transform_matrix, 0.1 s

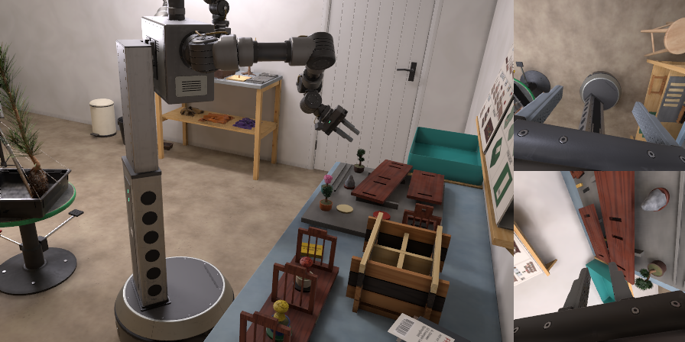R 626 -384 215, 64 -55 -54, -29 47 -83, 30. L 359 360 424, 0 0 -100, 50 -87 0, 110. Base. Camera -415 -1610 732, 42 82 -40, 90 -44 4
right matrix: -0.710 -0.292 0.640 0.626 -0.690 0.470 -0.550 -0.384 -0.140 -0.833 -0.536 0.215; gripper: 0.030
left matrix: 0.866 0.499 0.000 0.359 0.499 -0.866 -0.002 0.360 -0.001 0.002 -1.000 0.424; gripper: 0.110
base: 0.000 0.000 0.000

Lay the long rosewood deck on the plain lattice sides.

right matrix: -0.710 -0.289 0.642 0.627 -0.691 0.463 -0.555 -0.386 -0.137 -0.838 -0.528 0.212
left matrix: 0.867 0.499 0.000 0.359 0.499 -0.867 -0.002 0.360 -0.001 0.002 -1.000 0.424
